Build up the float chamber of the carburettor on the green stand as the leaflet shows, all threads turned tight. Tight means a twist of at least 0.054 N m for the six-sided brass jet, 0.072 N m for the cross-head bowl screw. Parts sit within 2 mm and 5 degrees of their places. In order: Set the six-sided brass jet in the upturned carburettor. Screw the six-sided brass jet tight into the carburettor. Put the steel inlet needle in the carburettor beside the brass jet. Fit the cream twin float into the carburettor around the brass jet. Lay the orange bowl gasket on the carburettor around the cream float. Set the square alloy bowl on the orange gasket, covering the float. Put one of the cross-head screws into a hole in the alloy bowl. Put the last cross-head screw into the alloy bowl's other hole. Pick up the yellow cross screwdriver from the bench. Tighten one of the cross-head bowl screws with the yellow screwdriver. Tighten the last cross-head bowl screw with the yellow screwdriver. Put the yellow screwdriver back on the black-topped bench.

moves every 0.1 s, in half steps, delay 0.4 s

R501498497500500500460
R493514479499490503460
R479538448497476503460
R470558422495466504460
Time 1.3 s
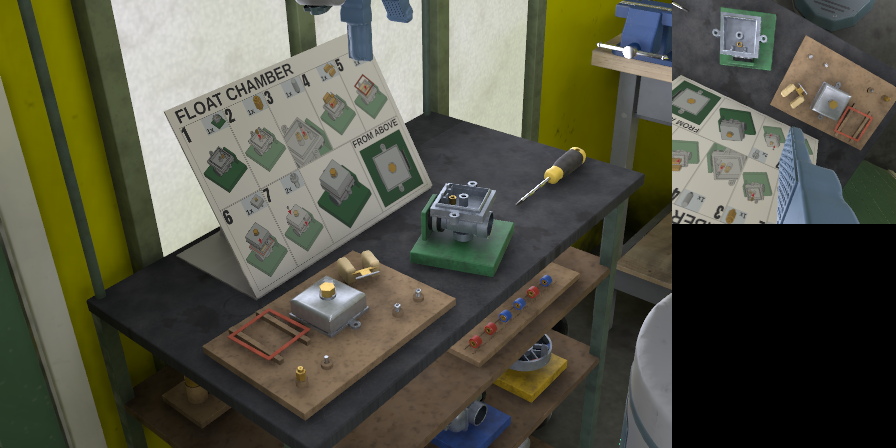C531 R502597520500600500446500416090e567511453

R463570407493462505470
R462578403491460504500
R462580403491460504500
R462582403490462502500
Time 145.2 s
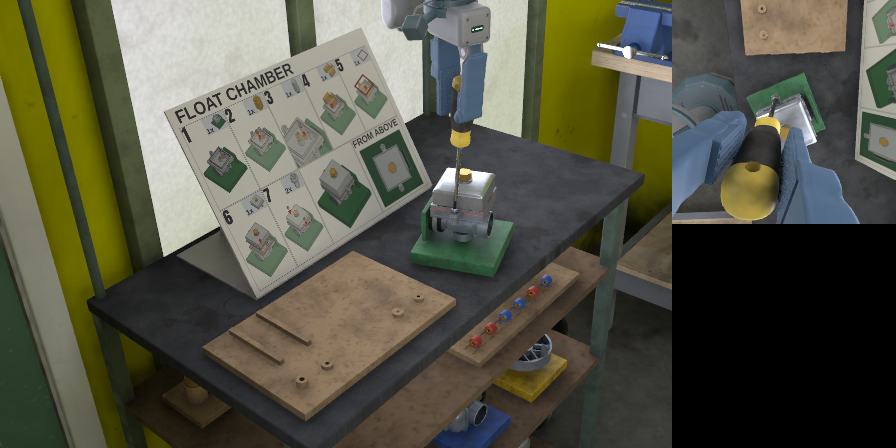C531 R532621526499600499471500596032e623555498

hold
hold
R504494500
R503486501500496500500
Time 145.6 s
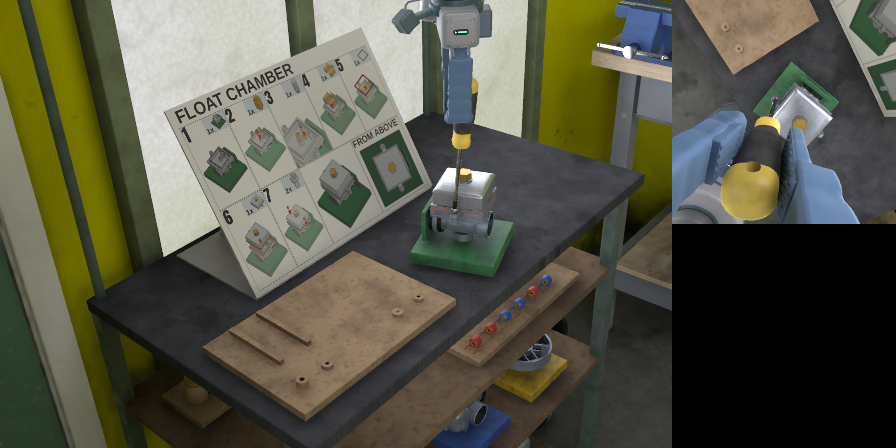C531 R533621526500600500501500600032e623555498

R501480502500476500500
R496480502500450500500
R491486500500420500500
R488492497500398500500
R488496492500388500500
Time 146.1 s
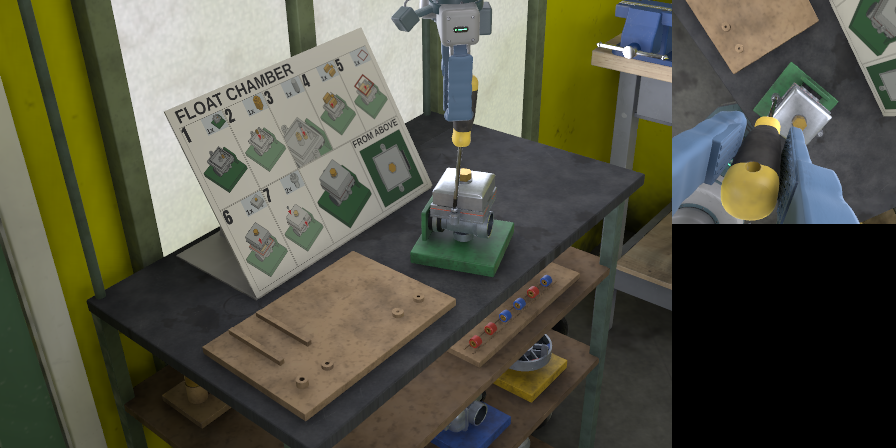C531 R533619526500600500489500599032e623555498

R489496490498386501500
R493496488498384501500
R494496487498384501500
R495496485499386503500
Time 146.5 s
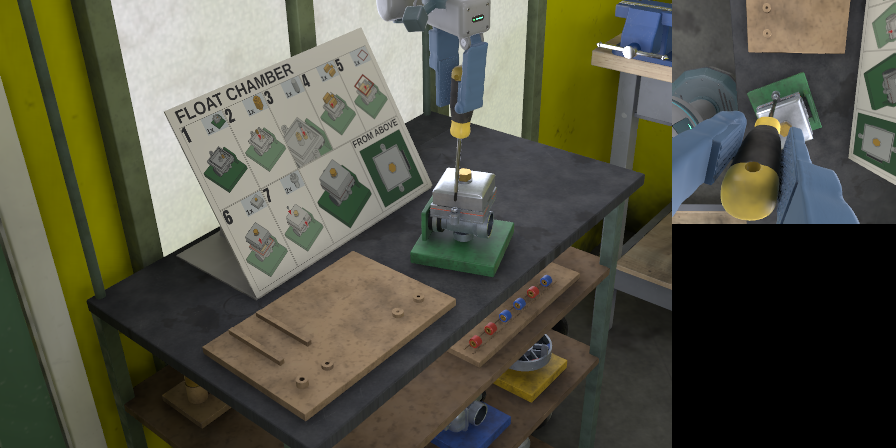C531 R530618525501600500432500573032e621556498

R499498483498386501500
R505498482498384501500
R508498483500384500500
R511496486500384500500
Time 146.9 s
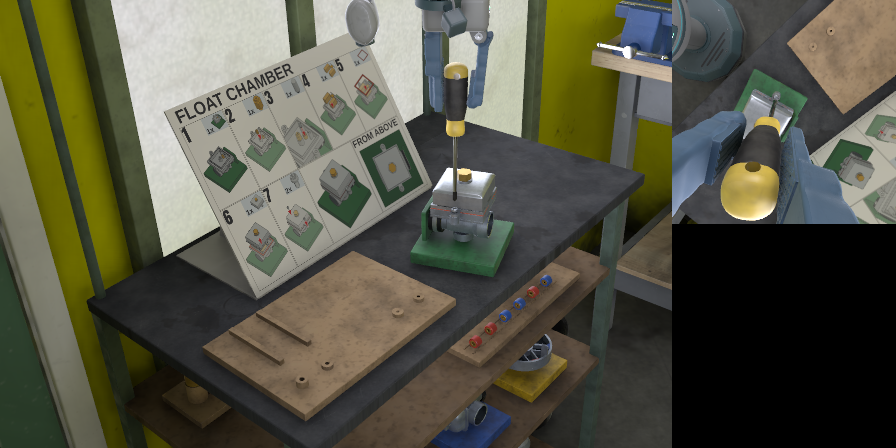C531 R528618522500600500401500486032e620557497

R512496488500384500500
R516496491497384499500
R519498494499384498500
R519498498500384500500
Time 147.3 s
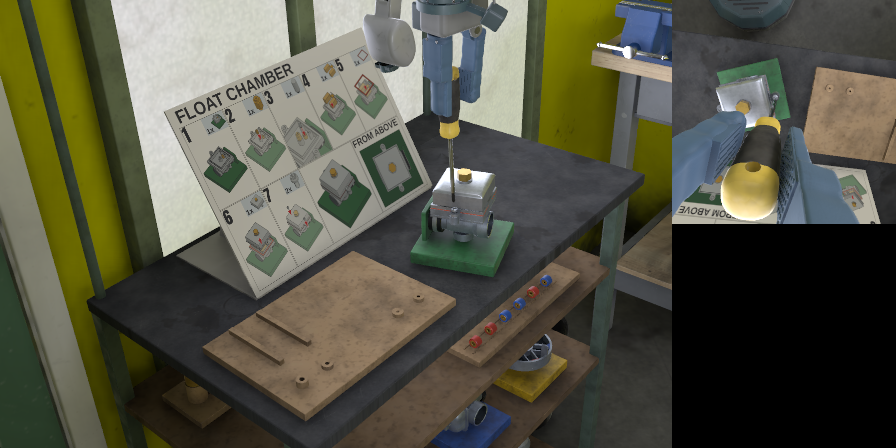C531 R529618519500600500437500422032e621556496

R520496500500384500500
R519496505500384500500
R518498507500384500500
R516498511500386500500
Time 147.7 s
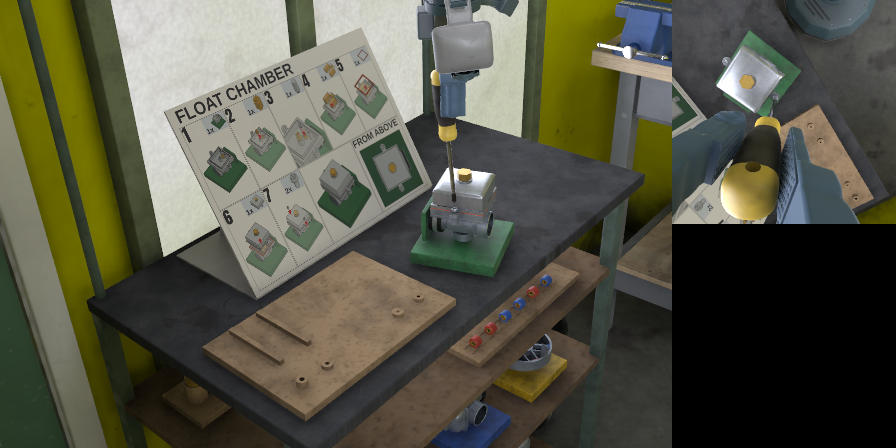C531 R532618518500600500528500404032e624555495

R514500511500388500500
R509504511500408500500
R506506508500434500500
R504504505502464499500
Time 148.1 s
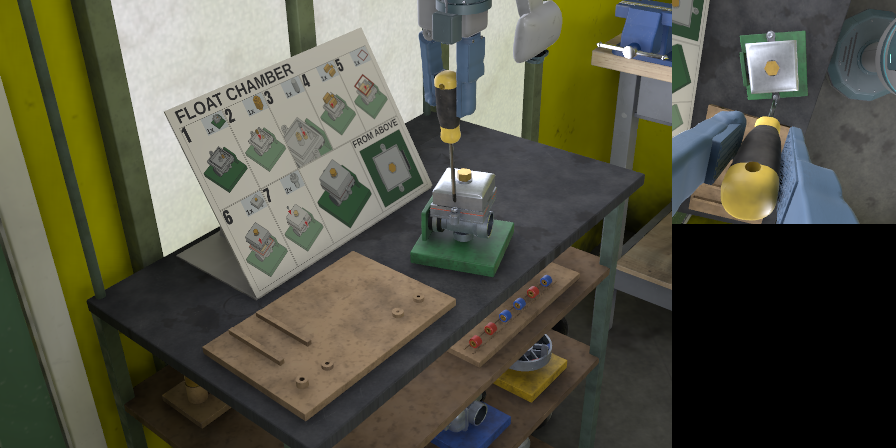C531 R535618519500600500586500448032e627554495

hold
R504498498500498500500
hold
R503498501
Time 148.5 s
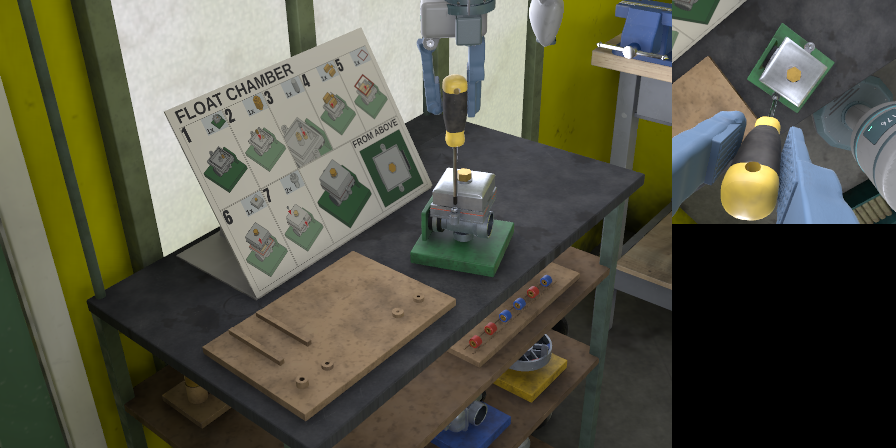C531 R536620521500600500600500497032e627554495

hold
hold
R501498502
R501500502
R501504502
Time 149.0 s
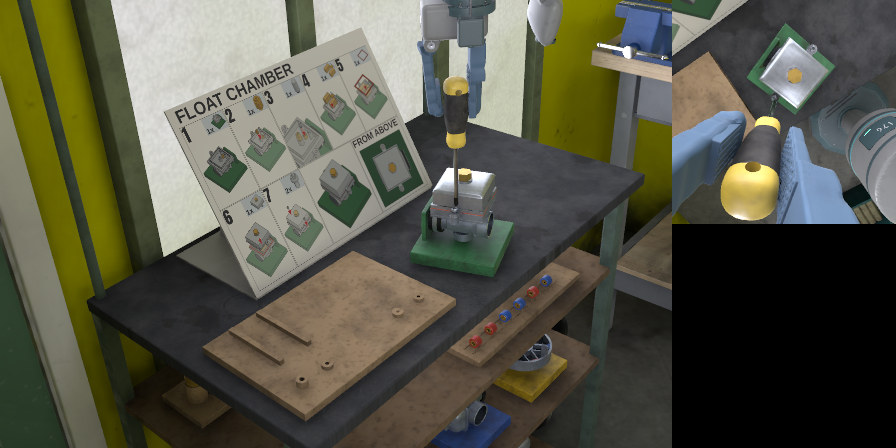C531 R536620521501600500600499498032e627554495

R502504499
R502504499501498502500
R502504499501502502500
R501504497501524502500
R499502494500550500500
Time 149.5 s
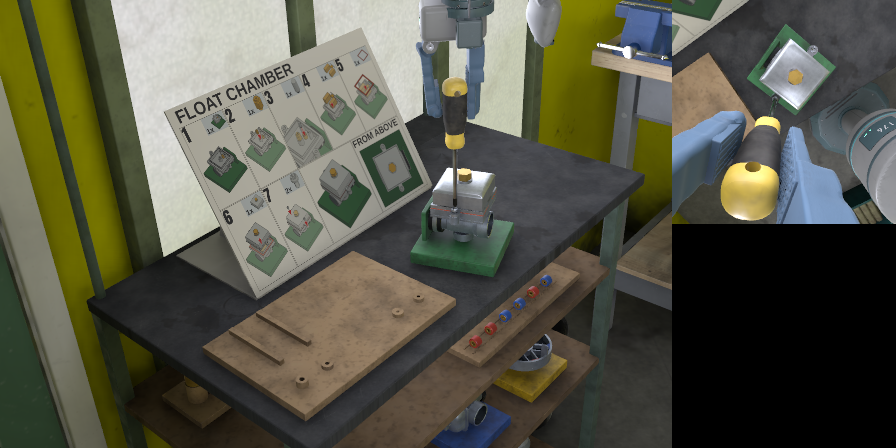C531 R536621521501600500600499498032e627554496

R496502491500580500500
R493502488500604500500
R491502489501614502500
R487502490501616502500
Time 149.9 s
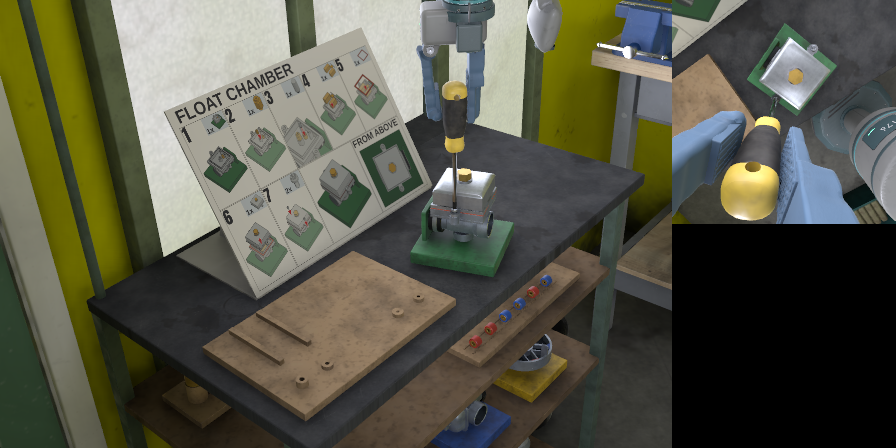C531 R536621521500600500599500487032e627554495

R487502495501616502500
R484502498499618503500
R486502502499618503500
R485502505501616502500
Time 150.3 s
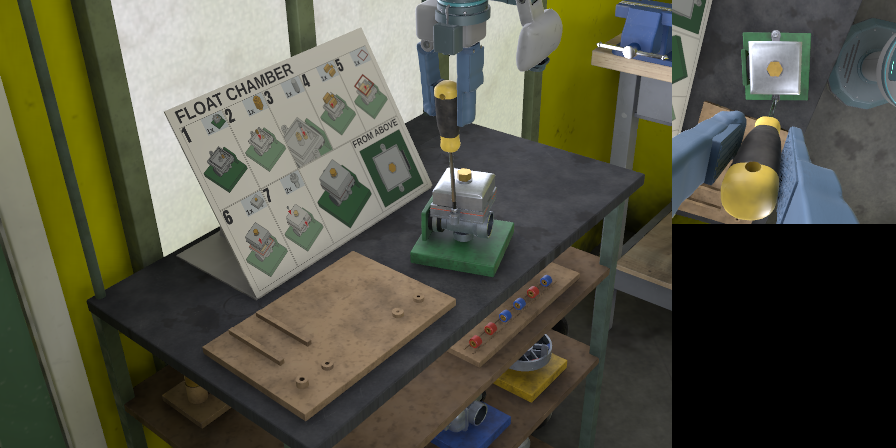C531 R534621518500600500564500423032e625554495

R488502507501616502500
R490502511501618502500
R493502514499618503500
R496502515501616502500
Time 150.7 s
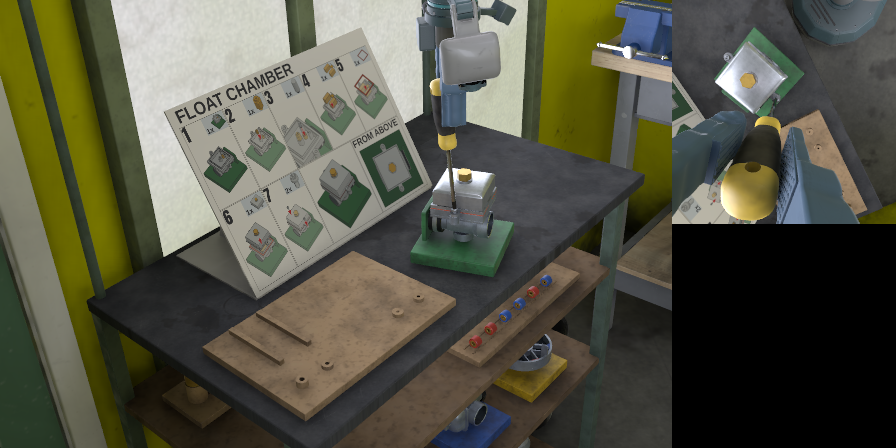C531 R530622518501600500483500401032e621556496

R498502516502616504500
R500502515502618504500
R505502515501618502500
R506502515501618502500
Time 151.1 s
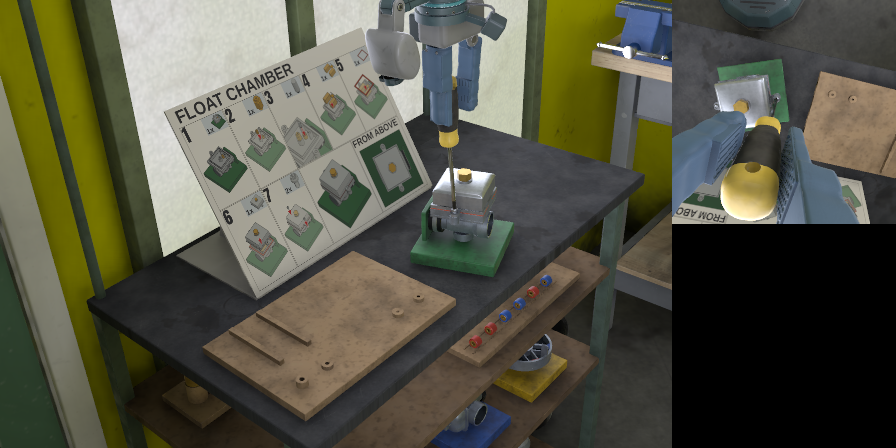C531 R528622521501600500410501457032e619557497

R510502513503616503500
R513502510503616503500
R514502507503618503500
R516502506503614501500
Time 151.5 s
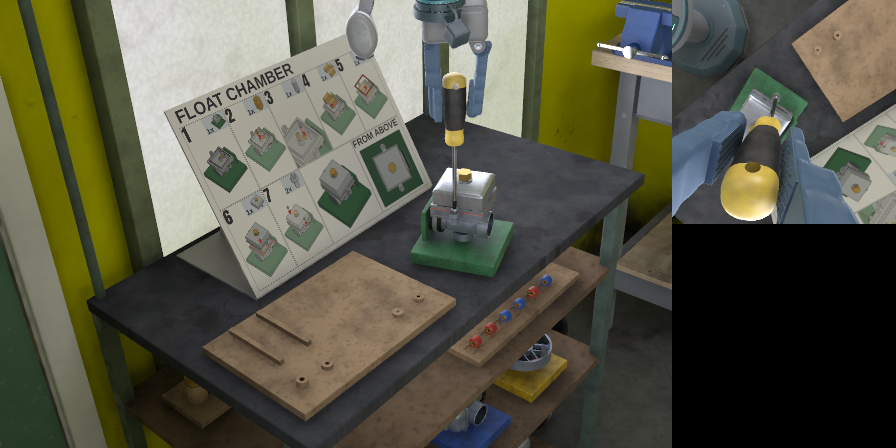C531 R529622524501600499405501530032e619557498

R514502502503594501500
R512502501503568501500
R506502499503538501500
R503502501
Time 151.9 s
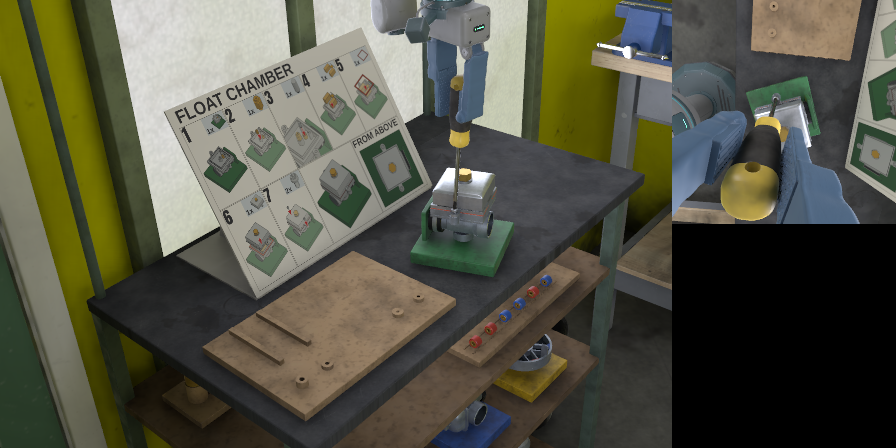C531 R531622526501600499460501592032e621556498

hold
hold
R503494501
R501488502503496501500
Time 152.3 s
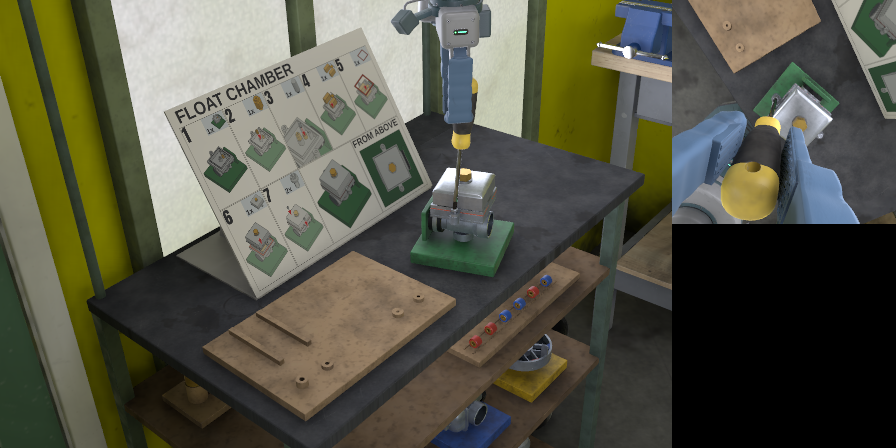C531 R533622526500600499501501600032e623555498

R498482501503476501500
R496482500501452502500
R493486499498420501500
R488490497498398501500
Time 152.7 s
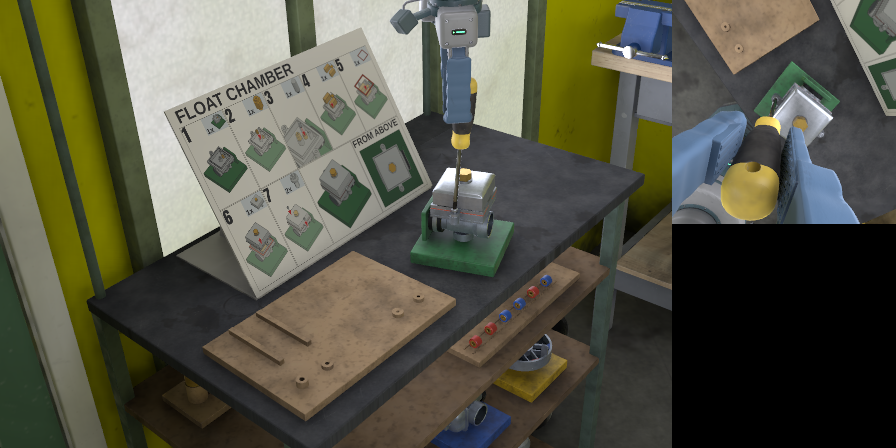C531 R532620526500600500498500600032e623556498

R486494493500388500500
R489496490500386500500
R493496488498384501500
R494498487498384501500
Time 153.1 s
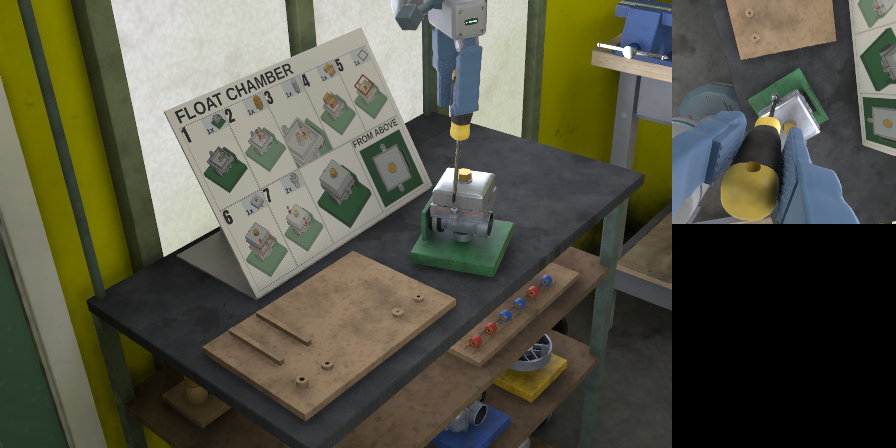C531 R530618526500600500449500586032e621556498

R497498484498384501500
R501498482498384501500
R506496484498384501500
R509496485498384501500
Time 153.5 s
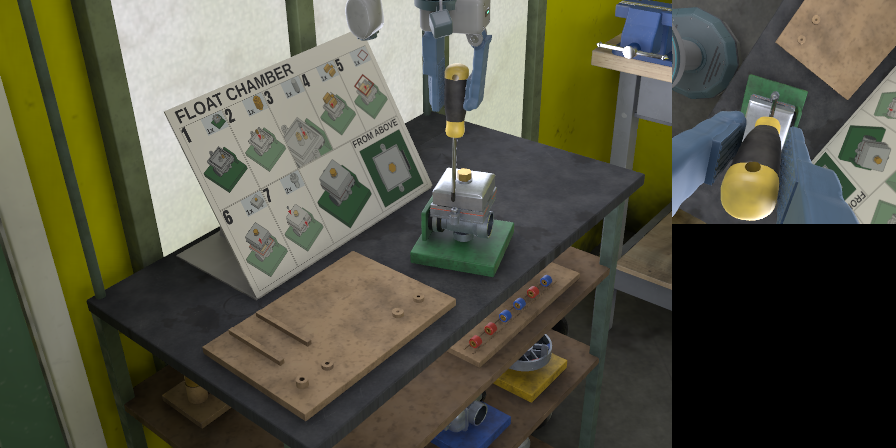C531 R528618524500600500402500518032e619557498

R511496486500386500500
R514498487500386500500
R516496491500384500500
R517496495500384500500
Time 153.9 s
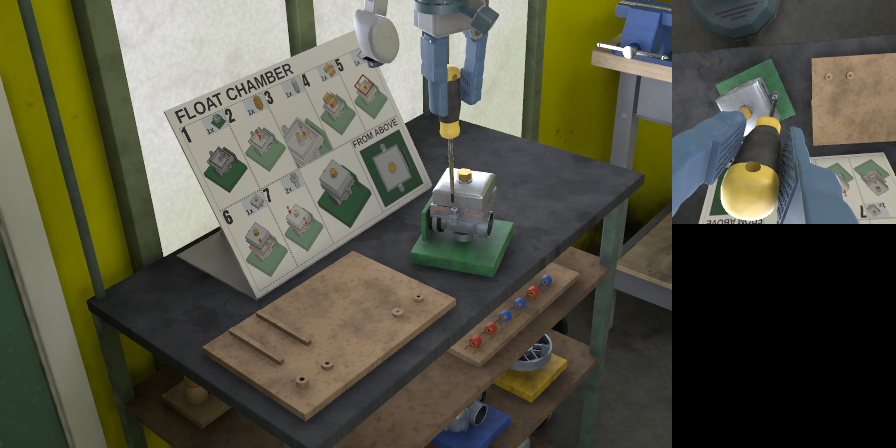C531 R528618520500600500422500437032e620556497

R519498498500384500500
R520498500499384498500
R519498505499384498500
R517496508500384500500
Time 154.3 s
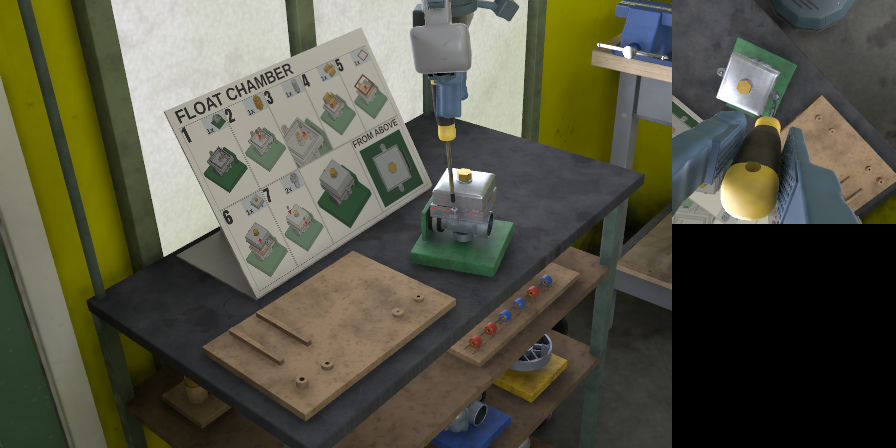C531 R531618518500600500496500400032e623555495

R516498511500384500500
R514500511500388500500
R509504511500408500500
R506504508500434500500
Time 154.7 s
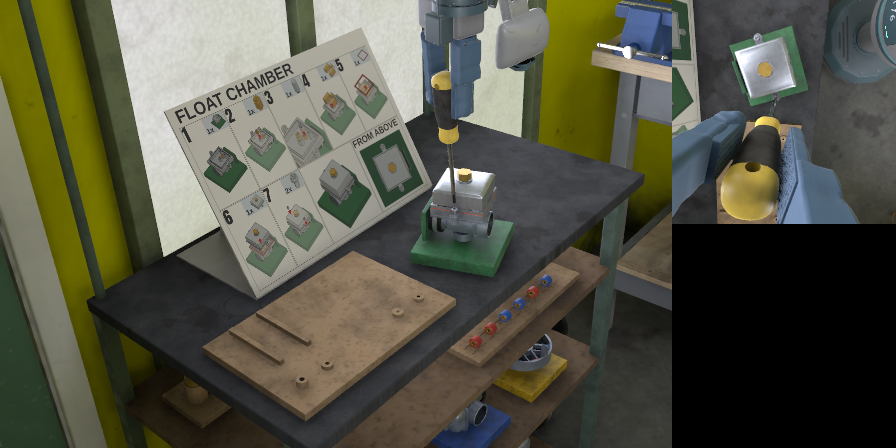C531 R534618519500600500573500432032e626554495

R504504505500464500500
hold
R504500500501498502500
hold
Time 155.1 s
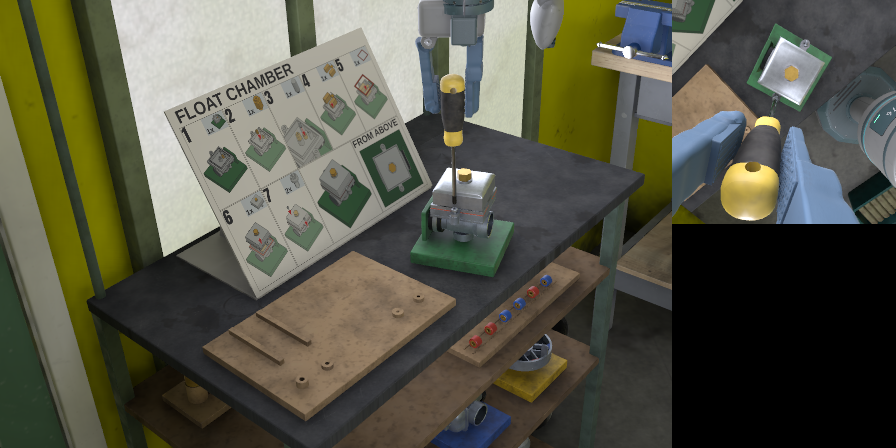C531 R536619521500600500600500492032e627554496

hold
hold
hold
hold
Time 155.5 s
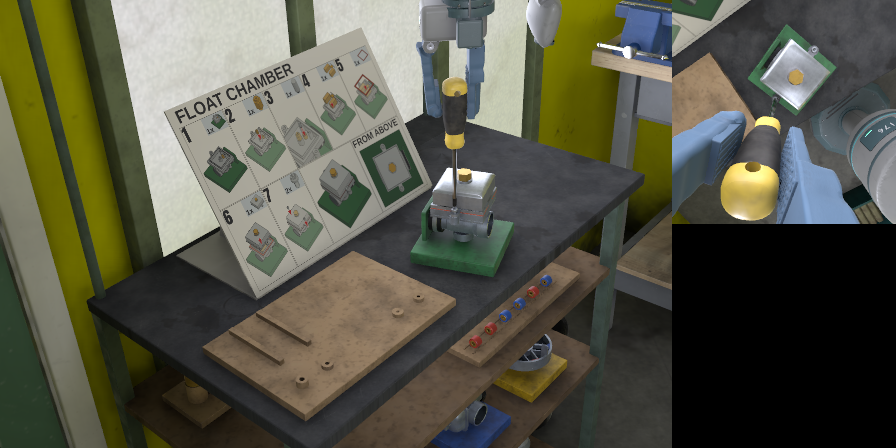C531 R536620521500600500600500498032e628554495

R504500498
R502502499
R502504499
R502506499500502500500
R503504497500522500500
R501500493500548500500
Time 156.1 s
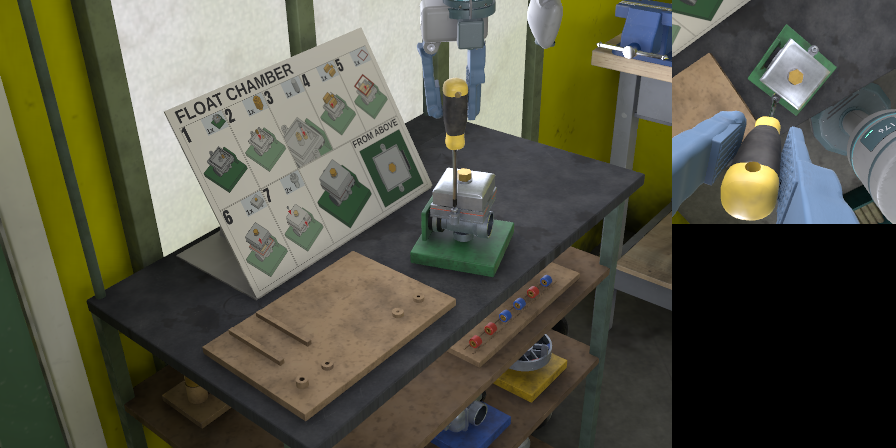C531 R536621521500600500600500498032e628554495

R498500490500580500500
R493500488500604500500
R489500490500614500500
R488502492498616501500
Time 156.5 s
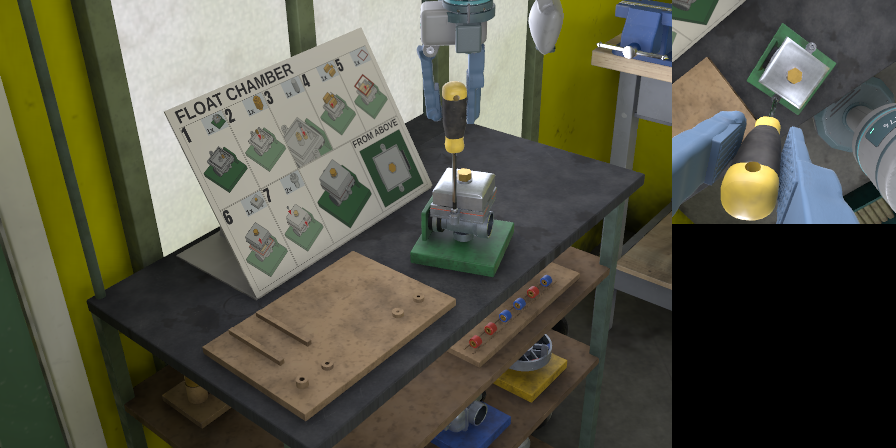C531 R536622520500600500598500481032e627554495

R487502495499616503500
R486502498499616503500
R486502502501616502500
R487502506499618503500
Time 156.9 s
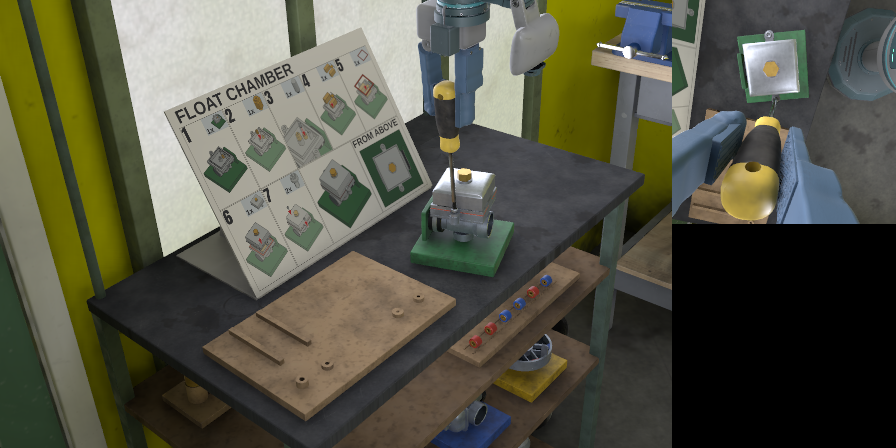C531 R533622518501600500555500416032e625554495

R489502509499618503500
R490502511501616502500
R492502512501616502500
R496502515501616502500
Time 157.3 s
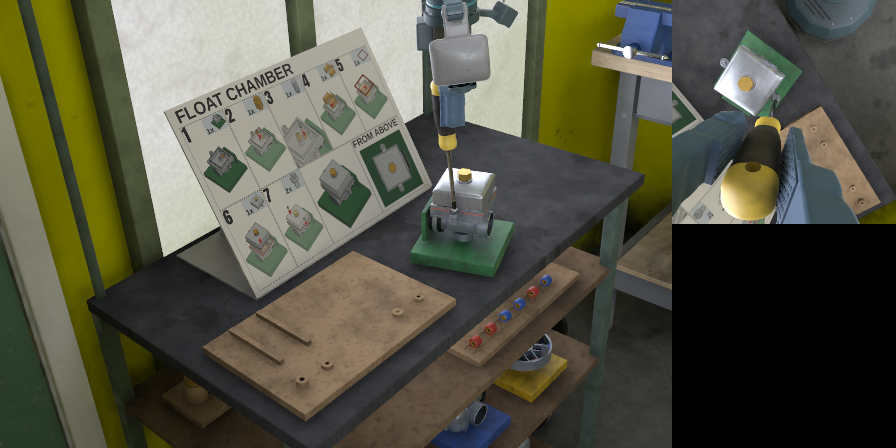C531 R530622518501600500473500404032e622556496

R498502516501616502500
R503502516501616502500
R506502515503618501500
R508502514503618501500
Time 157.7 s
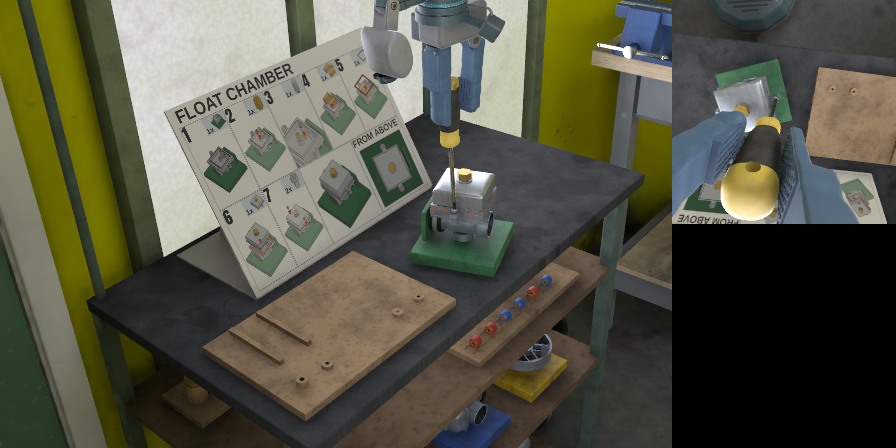C531 R528622521501600500409501458032e619557497

R512502512503616501500
R514502511501616502500
R517502508503616501500
R517502503503612501500
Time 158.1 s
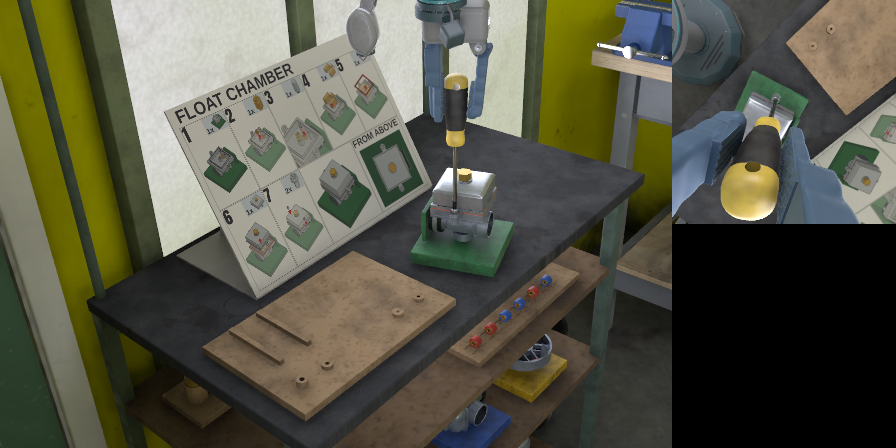C531 R529622525501600499414501550032e619557498

R514502502502594499500
R512502501502568499500
R506502499502536499500
R504502500
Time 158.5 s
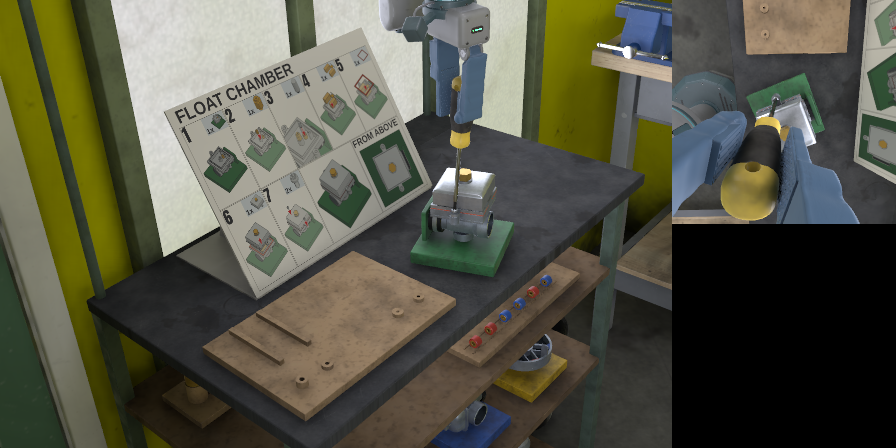C531 R532622526500600499470500595032e622556498

hold
hold
R503494501
R503486501500496500500
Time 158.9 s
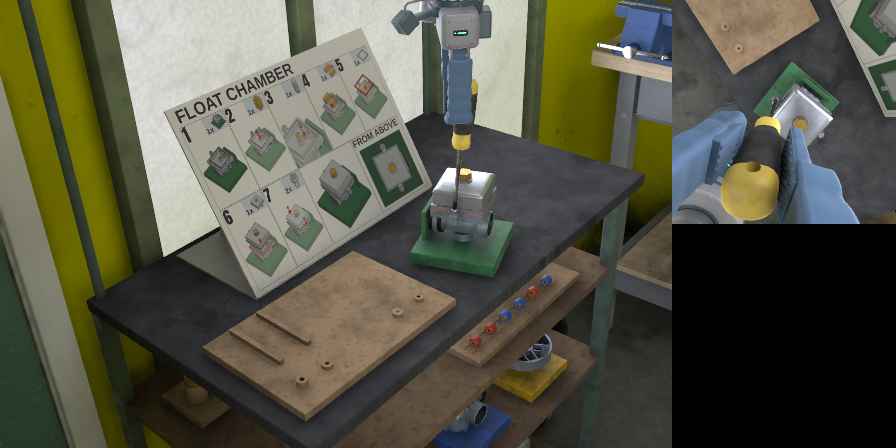C531 R533622526500600500501500600032e623555498

R500480500501478502500
R497482499501452502500
R493486499500420500500
R488490499500396500500
R487494495500388500500
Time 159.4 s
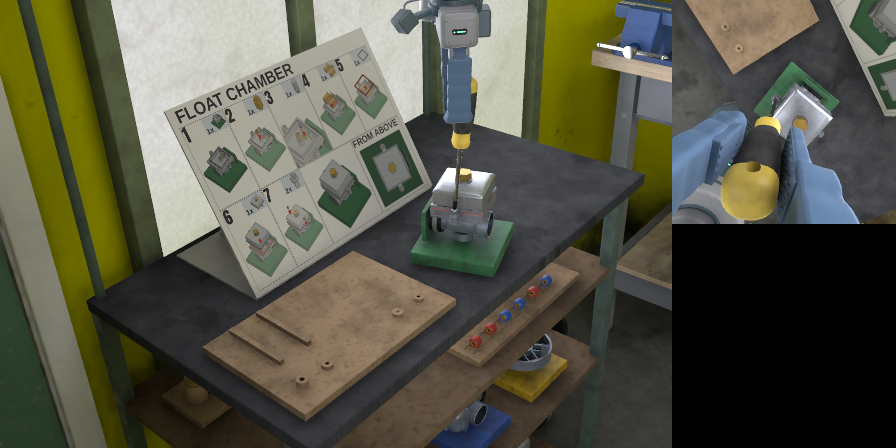C531 R533620526500600500494500600032e623555498

R489498490498386501500
R490498487498384501500
R494496487498384501500
R498496486498384501500
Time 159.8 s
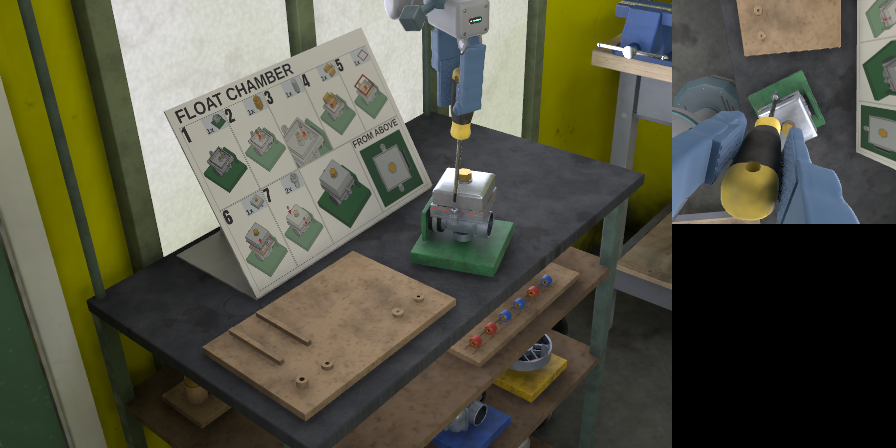C531 R530618526500600500440500580032e621556498

R502498484498384501500
R503498483500386500500
R506496484500386500500
R511496486498384501500
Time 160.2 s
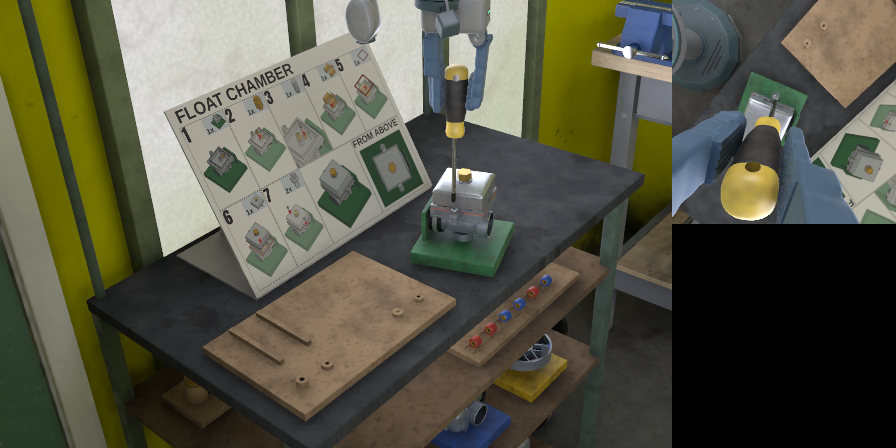C531 R528618523500600500400500507032e619557498

R515496489498384501500
R516496491500384500500
R516498493500384500500
R519498498500384500500
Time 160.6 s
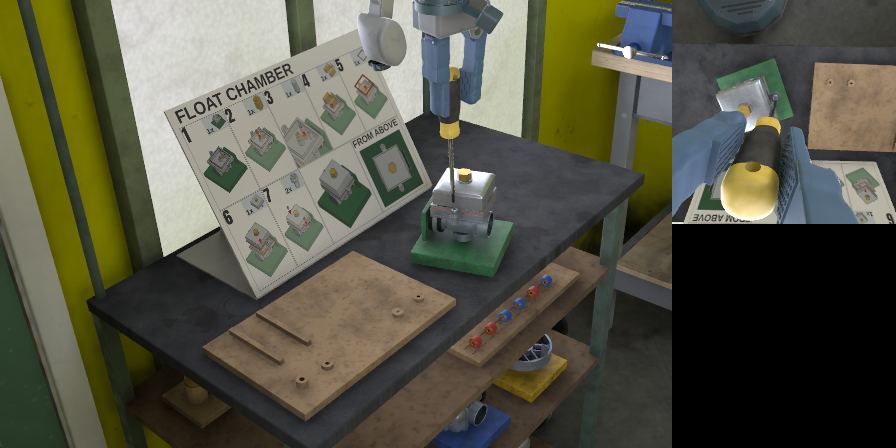C531 R528618520500600500429500430032e621556496

R521496502500384500500
R519496505499384498500
R516498506499384498500
R515500509500384500500
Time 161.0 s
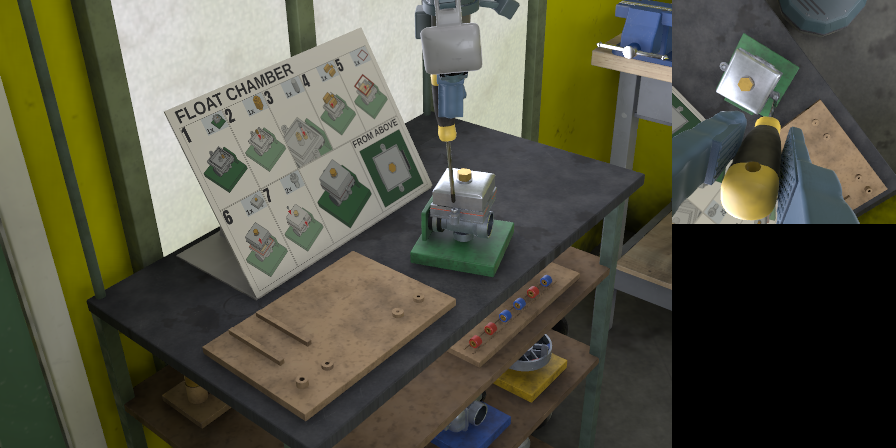C531 R531618518500600500507500400032e624555495

R514500511501388502500
R511502510500408500500
R506504508500434500500
R502506505500464500500
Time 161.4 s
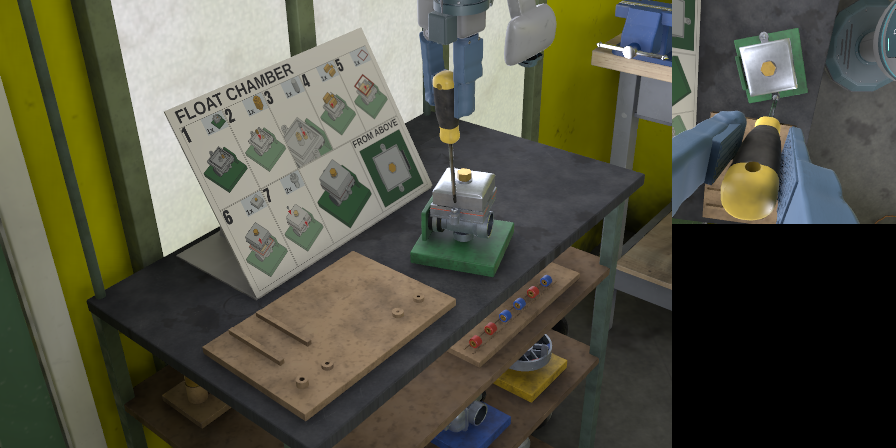C531 R535619519500600500586499449032e626554495

R503502503
hold
hold
hold
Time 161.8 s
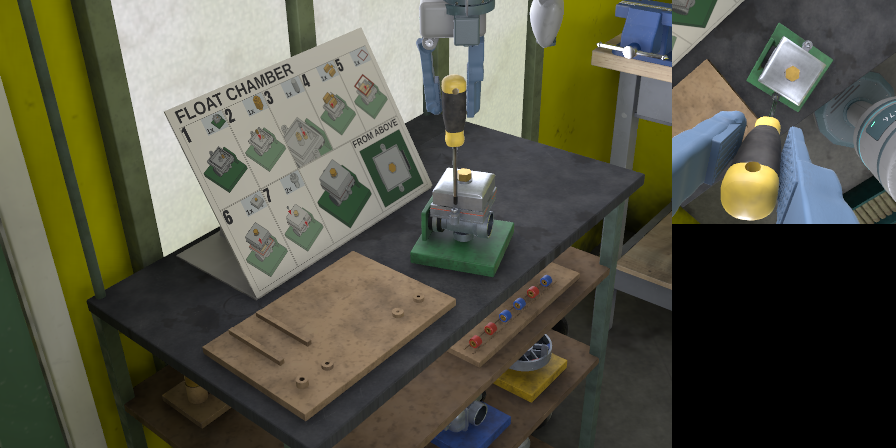C531 R536620521500600500600500497032e627554495

R502498499500498500500
R502500499
R503502501
R503504501
R503506501
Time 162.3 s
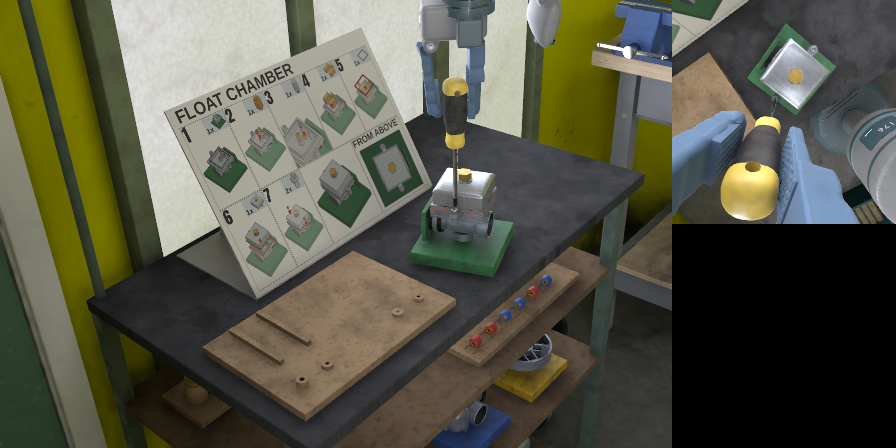C531 R536620521500600500600500498032e627554495

R502506499501504502500
R503502497500524500500
R499502494500550500500
R496502491500580500500
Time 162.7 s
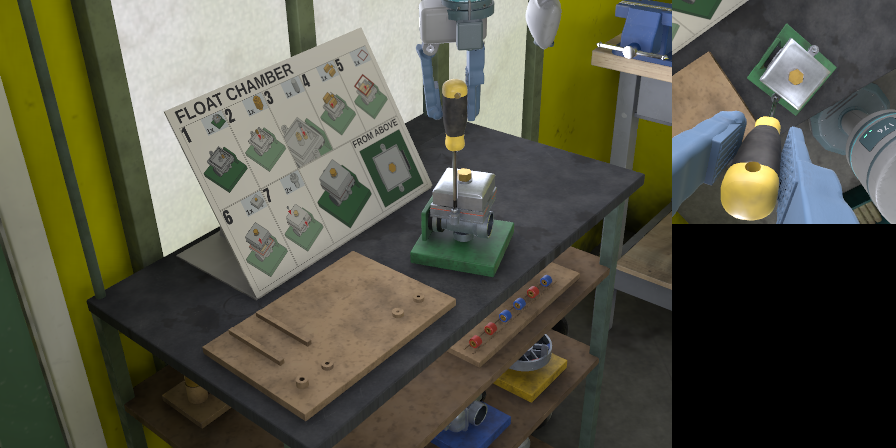C531 R536621521500600500600500499032e627554496

R493502488500604500500
R491502489500614500500
R490502491500616500500
R487502495501616502500
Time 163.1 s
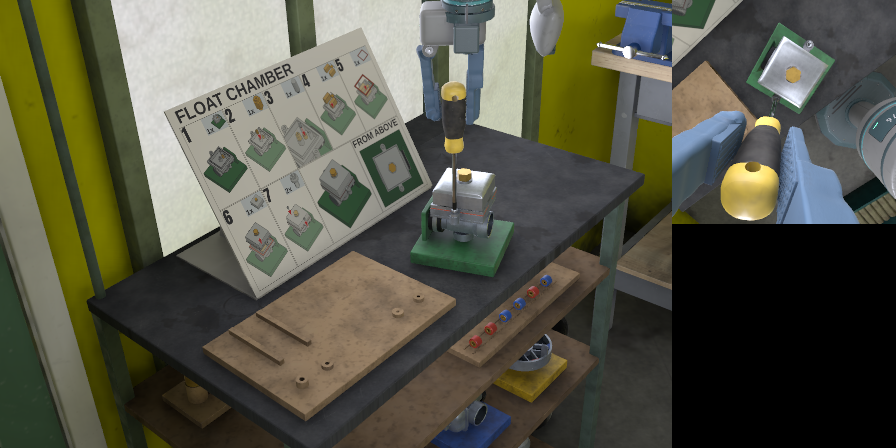C531 R536622520500600500597500474032e627554495

R486502498501616502500
R486502502501618502500
R487502506501618502500
R489502509501616502500
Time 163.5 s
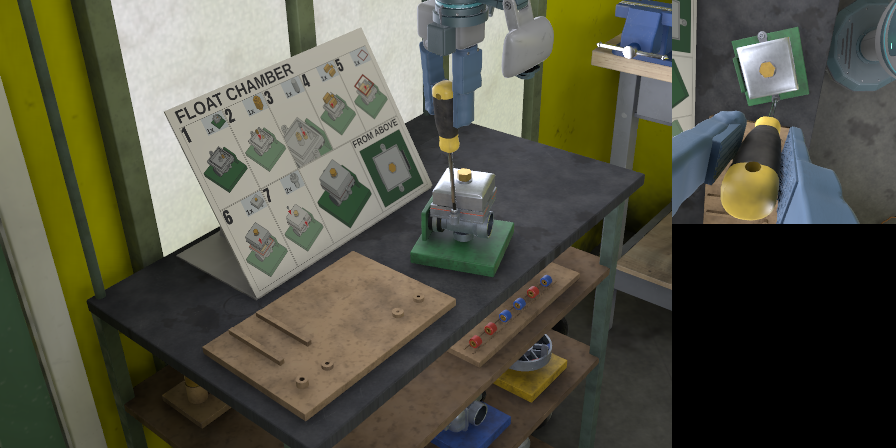C531 R533622518501600500546500411032e624555495

R491502510501616502500
R492502512501618502500
R496502515501618502500
R500502515501616502500
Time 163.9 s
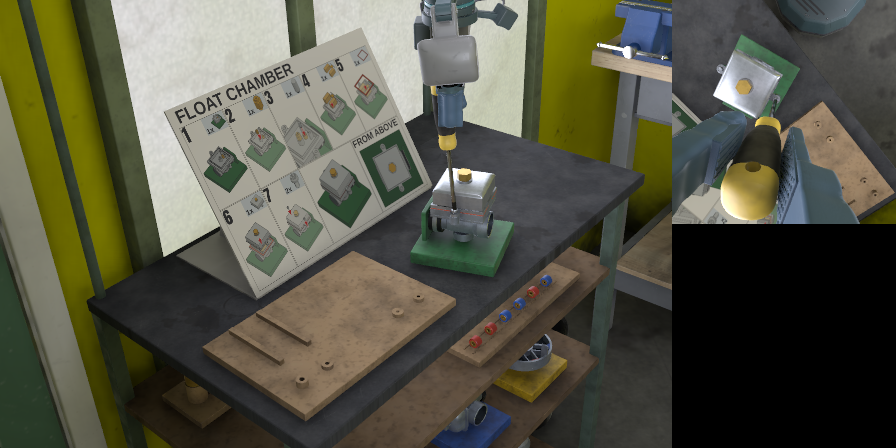C531 R530622519501600500463500407032e621556496

R502502514501616502500
R506502515503618501500
R508502514503618501500
R512502512503616501500
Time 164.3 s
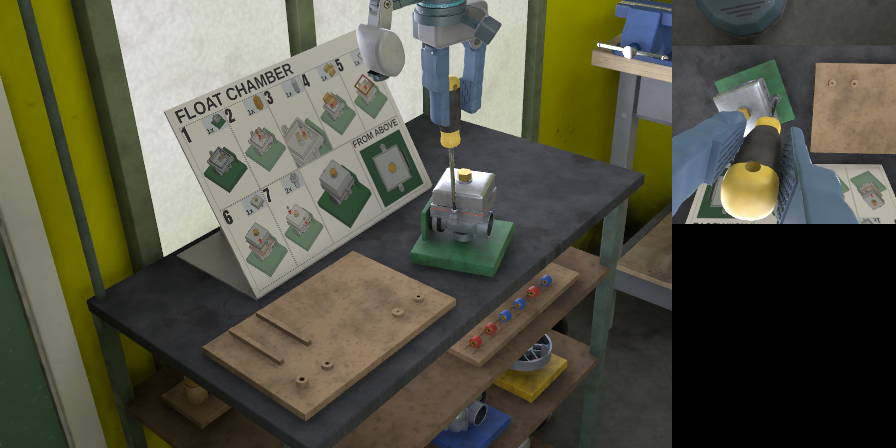C531 R528622521501600499405501467032e619557497

R513502510503616501500
R516502506503618501500
R515502504503614501500
R514502502500594500500
